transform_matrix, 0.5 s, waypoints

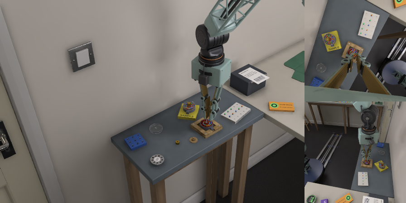R 875 -146 85, 0 0 -100, -95 -30 0, 12. Camera 70 636 990, 67 -43 -60, -58 -81 -7
matrix: 0.297 -0.955 -0.001 0.875 -0.955 -0.297 -0.003 -0.146 0.002 0.002 -1.000 0.085; gripper: 0.012

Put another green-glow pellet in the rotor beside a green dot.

matrix: 0.275 -0.962 -0.002 0.890 -0.962 -0.275 -0.003 -0.234 0.002 0.003 -1.000 0.067
